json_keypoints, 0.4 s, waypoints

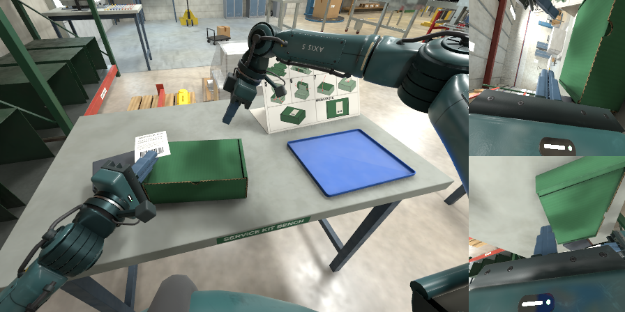R 589 -119 952, 10 40 -91, -97 24 0, 0. L 485 77 942, 87 -50 2, 1 -2 -100, 0. Base. Camera 111 -20 1250, 73 -18 -66, -24 -97 0
{"right": {"points": [577.2, -167.4, 1060.8, 599.1, -121.5, 951.6, 579.7, -116.7, 951.6]}, "left": {"points": [380.6, 136.9, 940.2, 484.7, 77.0, 932.0, 484.5, 77.4, 952.5]}, "base": [0.0, 0.0, 0.000]}

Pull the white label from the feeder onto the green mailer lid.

{"right": {"points": [576.2, -167.5, 1061.1, 598.8, -122.3, 951.8, 579.5, -117.3, 951.7]}, "left": {"points": [385.7, 86.4, 926.5, 480.2, 12.3, 918.6, 480.1, 12.7, 938.6]}}
